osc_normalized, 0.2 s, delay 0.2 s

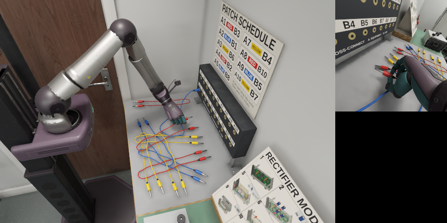R 583 87 39, 41 -3 -91, 17 -98 10, 1, tips 19 35 107, 18 57 108, 7 44 67, -10 40 60, -21 39 54. Base. Camera 346 -641 836, 15 71 -69, 98 -22 -1

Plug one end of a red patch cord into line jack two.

[0.057, 0.119, 0.151, 0.078, 0.021, -0.049, 0.99, 0.000, 0.000, 0.000, 0.000, 0.000, 0.000, 0.000, 0.000, -0.006, 0.000, 0.000, 0.000, -0.002, 0.005, -0.006, 0.000, 0.000, 0.000]
